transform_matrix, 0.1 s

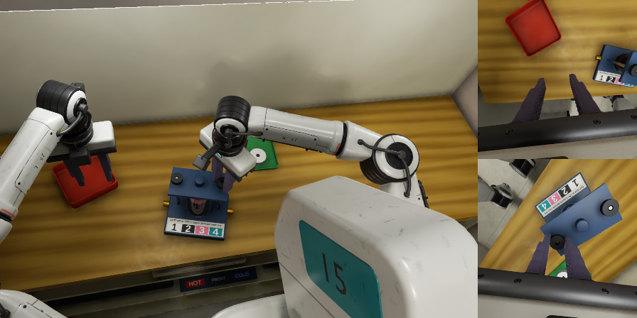R 463 54 176, 0 0 -100, 85 52 0, 27. L 495 341 216, 0 0 -100, 6 -100 0, 48. Camera 43 187 990, 50 -19 -85, -19 -98 11
right matrix: -0.522 0.853 0.003 0.463 0.853 0.522 0.000 0.054 -0.001 0.002 -1.000 0.176; gripper: 0.027
left matrix: 0.998 0.065 0.002 0.495 0.065 -0.998 0.000 0.341 0.002 0.000 -1.000 0.216; gripper: 0.048

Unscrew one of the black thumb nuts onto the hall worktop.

right matrix: -0.861 0.508 0.002 0.463 0.508 0.861 0.002 0.054 -0.001 0.002 -1.000 0.177; gripper: 0.000
left matrix: 0.998 0.065 0.002 0.495 0.065 -0.998 0.000 0.340 0.002 0.000 -1.000 0.216
